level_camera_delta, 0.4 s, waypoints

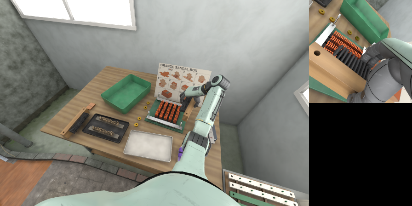R 239 641 574, 6 99 9, -86 1 51, 65, tips 19 14 149, 31 98 150, 8 99 150, -14 51 68. Base. Head 28 48. Camera 813, 0 74 67, 100 0 0

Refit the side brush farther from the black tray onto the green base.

R462508496500482501485t502527496i499486498m500487497r500499501 B500500500
